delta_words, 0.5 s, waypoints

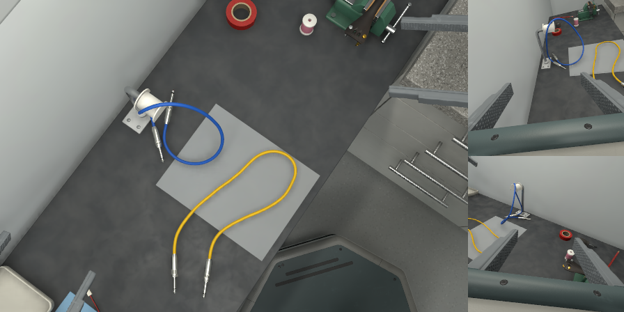R 276 733 283, -90 37 21, 22 -1 98, 104. L -270 759 -30, 32 47 82, 90 12 -42, 128. Camera 952, 1 99 17, 100 -1 0

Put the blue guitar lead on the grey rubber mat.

R left 90 down 10 near 30 tipaway 4 cw 4 tipright 6 close 25
